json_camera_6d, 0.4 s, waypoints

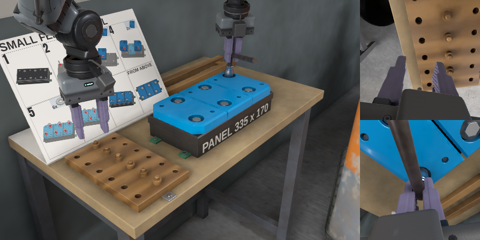R 147 -180 1112, -2 82 57, -98 11 -18, 13. L -180 17 801, 1 87 48, 89 -23 40, 40. Base. Camera 511, -1 -87 -48
{"right": {"position": [0.147, -0.180, 1.112], "rotation": [0.207, 0.562, -0.801, -0.978, 0.106, -0.179], "gripper": 0.013}, "left": {"position": [-0.180, 0.017, 0.801], "rotation": [-0.460, -0.424, 0.780, 0.888, -0.234, 0.397], "gripper": 0.040}, "base": [0.000, 0.000, 0.000]}

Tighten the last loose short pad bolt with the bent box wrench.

{"right": {"position": [0.141, -0.186, 1.120], "rotation": [-0.246, 0.460, -0.853, -0.969, -0.109, 0.221], "gripper": 0.000}, "left": {"position": [-0.181, 0.016, 0.800], "rotation": [-0.460, -0.424, 0.780, 0.888, -0.234, 0.397], "gripper": 0.040}, "base": [0.000, 0.000, 0.000]}
